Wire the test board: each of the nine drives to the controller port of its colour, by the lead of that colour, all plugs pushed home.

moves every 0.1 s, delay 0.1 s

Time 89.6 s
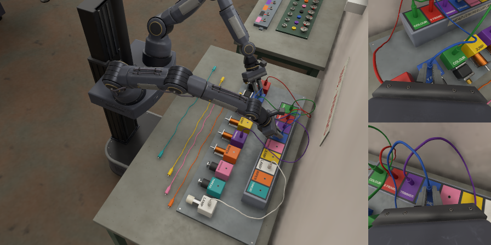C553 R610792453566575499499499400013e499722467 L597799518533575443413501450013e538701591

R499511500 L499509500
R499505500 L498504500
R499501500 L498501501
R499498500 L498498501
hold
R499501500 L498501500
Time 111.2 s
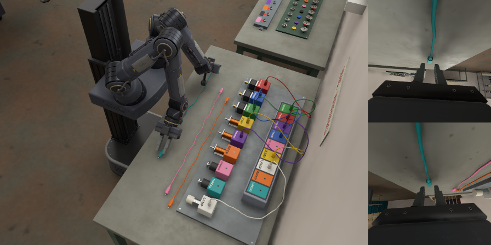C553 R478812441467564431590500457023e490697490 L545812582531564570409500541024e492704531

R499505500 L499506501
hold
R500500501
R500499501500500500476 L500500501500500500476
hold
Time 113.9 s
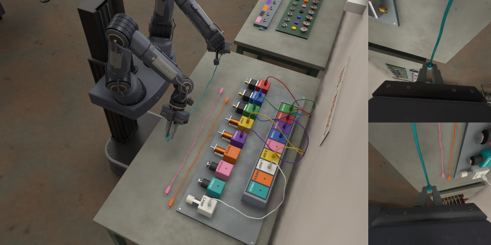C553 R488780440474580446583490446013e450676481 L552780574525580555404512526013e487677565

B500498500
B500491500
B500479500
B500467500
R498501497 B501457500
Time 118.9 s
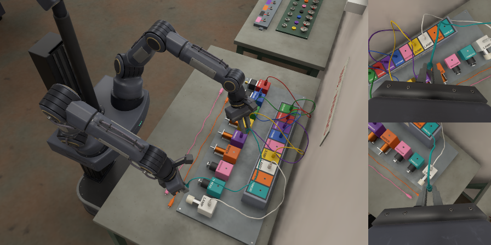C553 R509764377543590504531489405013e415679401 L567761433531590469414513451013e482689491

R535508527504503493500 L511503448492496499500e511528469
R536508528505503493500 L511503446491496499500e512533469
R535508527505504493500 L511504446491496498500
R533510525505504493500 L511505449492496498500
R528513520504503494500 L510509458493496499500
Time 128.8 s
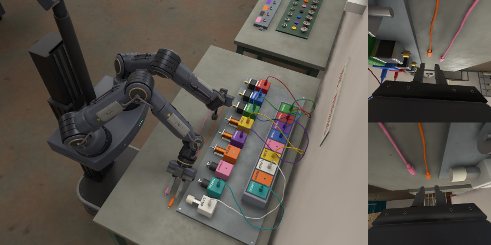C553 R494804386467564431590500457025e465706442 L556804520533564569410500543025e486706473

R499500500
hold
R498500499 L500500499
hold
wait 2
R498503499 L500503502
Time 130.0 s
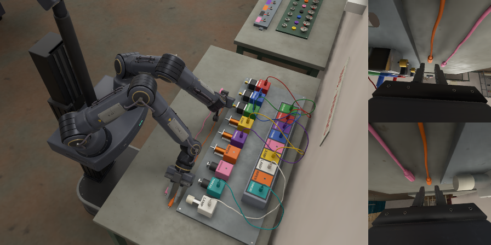C553 R492811383467564431591500458025e468709441 L559811523533564569410500544025e491711472

R498511498 L501510502
R498505500 L500505500
R499502500 L499502500
hold
hold
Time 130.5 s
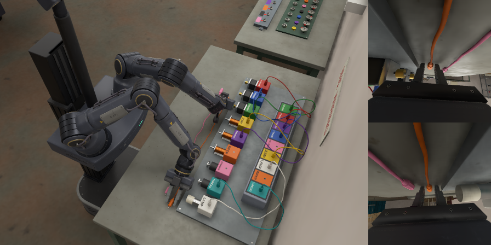C553 R491815382467564431591500458025e470712441 L559815524533564569410500544025e493715471

R499499500500500500475 L499499500500501500475
hold
hold
hold
R499500501
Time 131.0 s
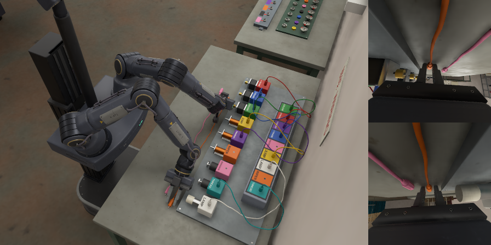C553 R491815382467564431591500458015e470712441 L559815524534564569410500545014e493715471

hold
hold
R499500500
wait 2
R497495502501500499500 L497494501499499499500
R494488504501501497500 L494487501497498499500
R490477507502503495500 L488476502495498500500
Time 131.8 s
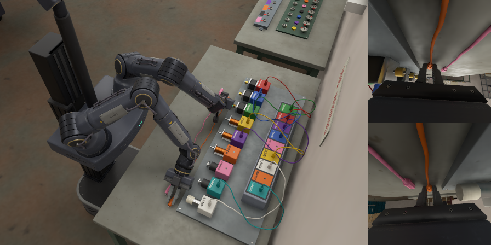C553 R491814383468565431591500458013e470712441 L559814524534565568410501544014e493715471

R487467509504504494500 L483468504493497500500
R485458512505505493500e467459497 L480458505492496500500
R483454513505505492500 L478454506491495500500
R484454513505506492500 L478454505490495500500
R486456511505507491500 L480456503489495500500e470461544
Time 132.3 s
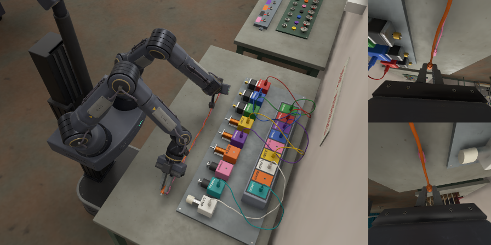C553 R485796388472573438587493451013e454692439 L550796526530573561408506538014e482693485

R494463507506507490500 L486462499489494500500e475471542
R503469503507507489500 L491469494488493500500e482479541
R513476497507508488500 L498477489486493500500e490486534
R521482494508508487500 L503483485484493500500e495492527
R524486492508508486500 L506486483484493500500
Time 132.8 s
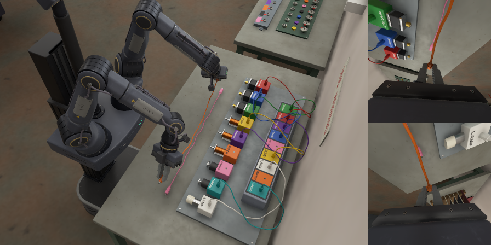C553 R485776390481586453575482437013e435679431 L544776523524587543404515523014e470677507

R525487491508509486500 L506486483484492500500
R526486490509509485500 L506485482483492500500
R527485491509509485500 L506486481483492499500
R526485491509509485500 L506486481484492499500
R526485491508509486500 L506485481484493500500
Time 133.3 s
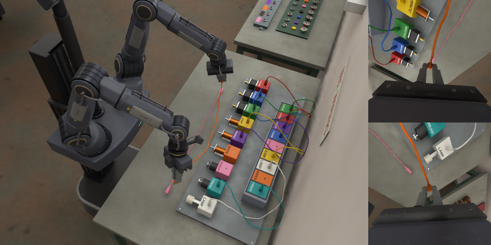C553 R500769386498595470558477422013e433679423 L548769513520596518402520503014e469676518

R527485490508509486500 L507484481483493500500
R527486491508509485500 L507485481483492499500
R529486493509508485500 L506486479484492499500
R531488496508508486500 L505489476485493500500
R537492501507508487500 L504494469485494500500
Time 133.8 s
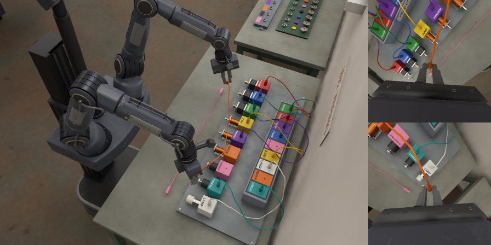C553 R516761382520597485538478410013e433680416 L553762502521597491403519483014e469676525

R542496508507507489500 L503500463487494500500
R548500513506506490500 L501504455488494499500
R551503516505505490500 L500508450489495499500
R552504518505506490500e532520506 L499510448489496500500
R552503519506506490500e532523507 L499510448489495500500
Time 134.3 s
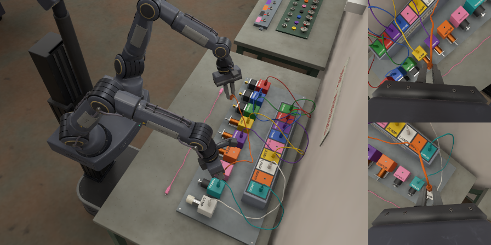C553 R541761388537593493522483404013e445687415 L555764479524593472406514469014e472677521

R552503519506505490500 L500509449489495499500
R553504519505505490500 L499509448489495499500e510508478
R551504518505506490500 L500509451489495500500e510508478
R550505518505506490500 L500510452489496500500
R543509514505505491500 L501514459490496499500
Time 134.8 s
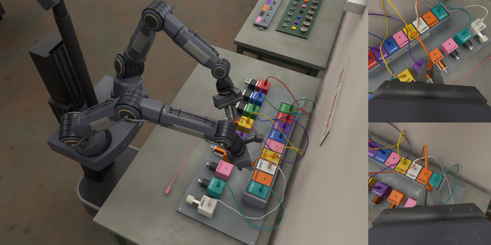C553 R570764398552585497509491401013e462702418 L556769451527586456410507458014e478680510

R535516511504504492500 L501520467492496499500
R523522505503504493500 L502525479493497500500
R514527502503503494500 L503529488494498500500
R507529499503502496500 L504529495495498500500
R504526498502502497500 L503526497496498500500
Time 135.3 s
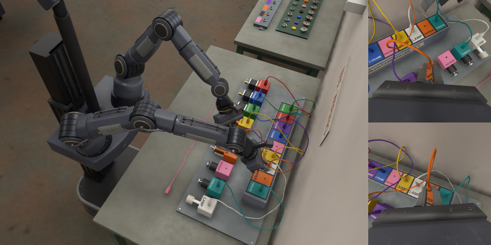C553 R585775402562579499501498400013e472716419 L558783438531579446412501452014e487687505

R502518499 L502518499
R500511500500501499500 L501510500499499499500
R499505500 L499504500
R498500500500500499500
hold
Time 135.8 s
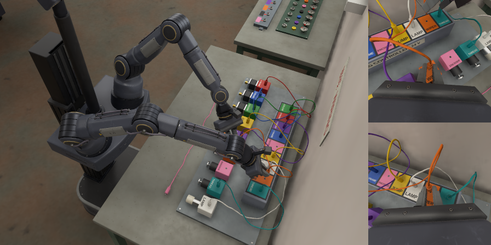C553 R586783402564577499499499400013e473720418 L559790437532577445413500450014e495692507

L499499500
R499500500
hold
R498504500 L499503500499501500500
R498511499501500500500 L498509500
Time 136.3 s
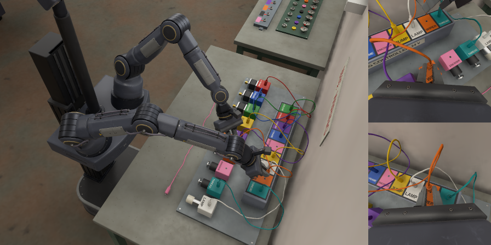C553 R586783402564577499499500400013e473720418 L559790437532577445413500450014e495692507

R499515499 L498513500
R499513499 L499512499
R499509501 L499509500
R498507501 L499507501
R498507500 L498507501
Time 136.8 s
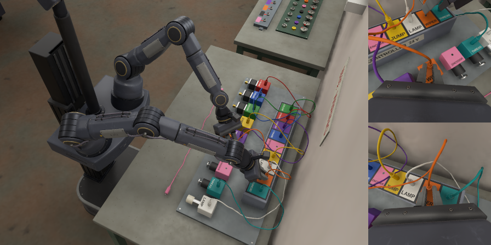C553 R586790401564577500499500400014e474722417 L559796437532576444413500451014e499696509

R498509500 L499509500
R499512500500500501500 L499511500
R499514500 L499512500
R499515500 L499513500
R499514500 L499515500
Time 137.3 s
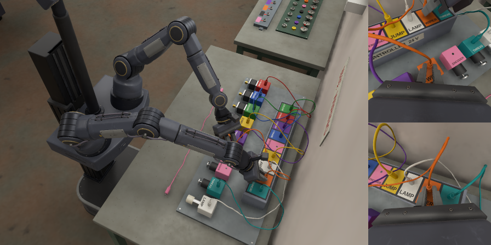C553 R586792401565576500499500400014e475724417 L559797437533575443413501451014e501698511

R499515500 L499515500
hold
R499512500 L499509500
R499506500 L499505500
R499501500 L499501500502501502500
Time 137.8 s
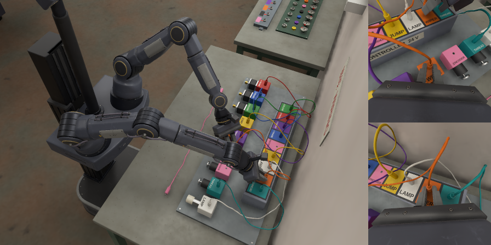C553 R586792401566575500499500400013e475724416 L559798437533575443413500451014e503699511

R499499500 L499498500
L499499500
R498502500 L499502500
R499503500 L499503500
hold
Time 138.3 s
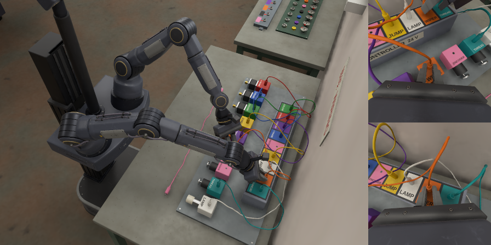C553 R586792401564577500499500400013e475724417 L559798437531576443413500451014e501698510

hold
R499503500500500501514 L499503500501500500514
L499502500
hold
R499500500 L499502501500500501500
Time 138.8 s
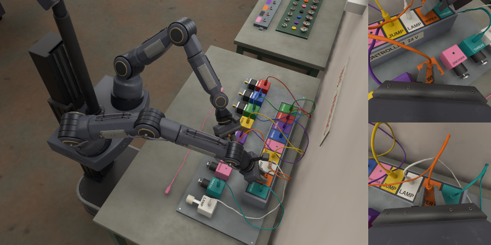C553 R586793401564577500499500400027e475724417 L559798437532576444413500451014e501698509

hold
hold
hold
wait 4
R498498500
hold
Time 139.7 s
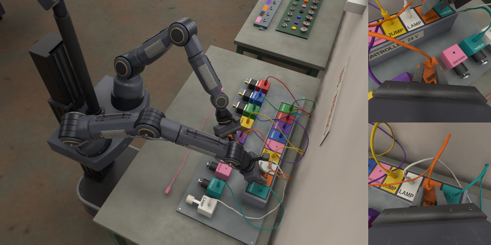C553 R586793401564577500499500400027e475724417 L559799437531577444413499451028e501698510

hold
hold
R497495500 L498495501
R494490500 L496490504
R490480500 L494481508e486486501
R486474501 L493474511
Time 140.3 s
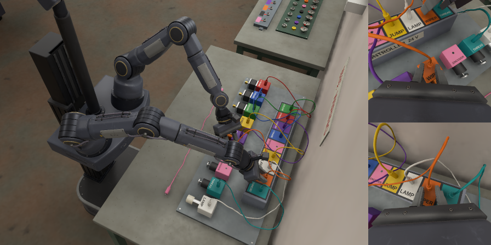C553 R585790401564577500499500400027e474721417 L558797438531576443413499451028e500697510

R482469501499499501500 L492469515502501500500
R480471501498498503500 L493472517503501500500
R486481500 L495482511503501500500e488490505
Le501499507
Le507503509
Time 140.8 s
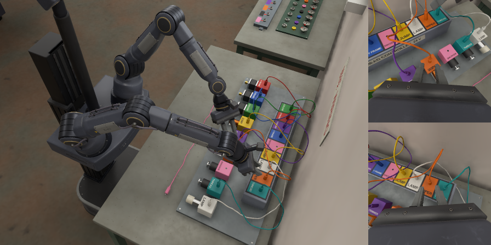C553 R577777402562578500501498400027e467709417 L555784445530578446412501452028e489687513

R499499500 L500500501
R490492500498498503500 L498494510504502500500e498498507
R478485501495495507500 L495488520509504500500
R471483502493493511500 L495487527513506500500
R469487502492491514500 L496491529515507500500
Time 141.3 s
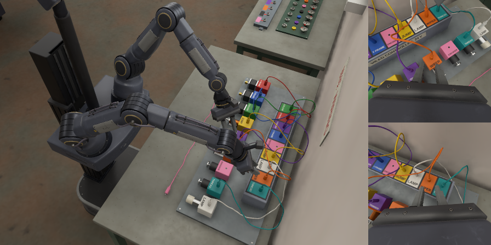C553 R573774401558582499505495400027e465705418 L555782449528582450411504455028e488686517

R468489500491491515500 L497494531517508500500
R469489501491491514500e495491511 L497494530517508500500
R468488501491491515500 L497493531517507500500
R468488501491491515500 L497493531517507500500
R468490501491491514500 L498494531516507500500
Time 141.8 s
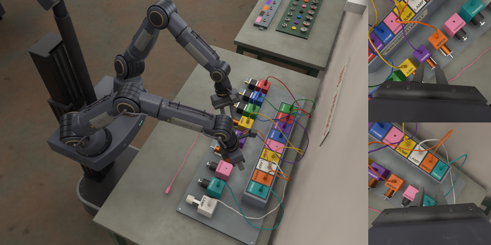C553 R557768402536593492524482405027e460699423 L553778466522594473405514471028e482682515

R468491500491491514500 L498495531516507500500
R468496500491491515500 L498498532517508500500
R468504500492491515500 L497503532517508500500
R467513500492491515500 L497509533517507500500
R467519500491491514500 L498514533517507501500
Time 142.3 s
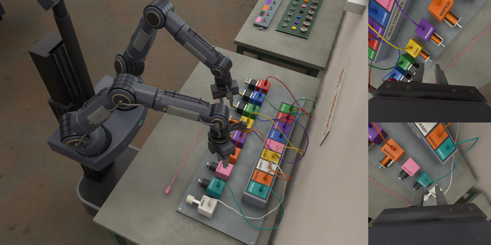C553 R540766401513597480546476414027e456694428 L552777483520598500402520490028e479681514

R467524500491491514500 L498517533517508501500
R466526501491490514500 L498518534517508500500e504505482
R466526500491490514500 L498518533517507499500
R467524499491491514500 L498517532516507500500
R467525499491491515500 L498517533517508500500
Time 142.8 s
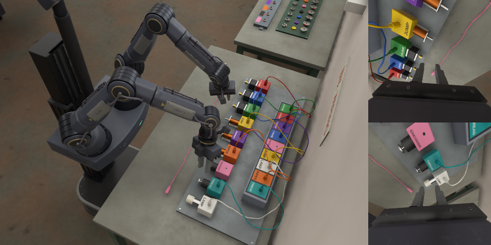C553 R524777401495594465564477427027e455693434 L551785499520595525402519508028e481683506

R468524500491491514500e506508519 L498516534517508500500
R467525500491491514500 L499516533517508500500
R468524500491491514500 L499516532516507500500
R467525500491491515500 L498517533517507500500
R467524500491491515500 L498516533517507500500
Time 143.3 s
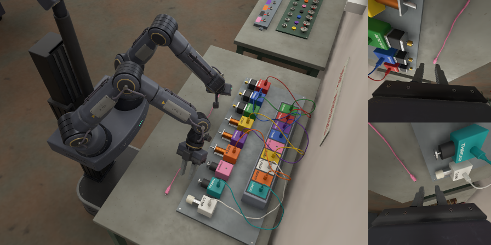C553 R505792400478581446582486445027e457696444 L550795519525582552405511529028e484688496

R471521500492492512500 L499513529515507500500
R474519500493493511500 L499512525513506500500
R481514500495495508500 L499509518510505500500
R489508499497497505500 L499505511506503499500
R494503500 L499502505503501499500
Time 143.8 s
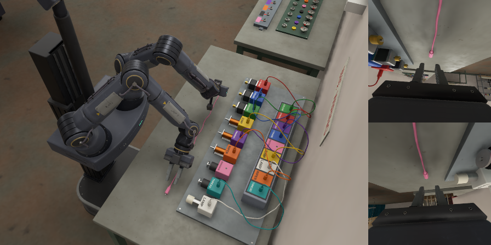C553 R491803400470566431591498459027e461703453 L550803534532566568409501542028e488700482

R497501500 L498500502
R499500500500500500500
hold
hold
hold
R498503499500500500496 L500503502500500500496
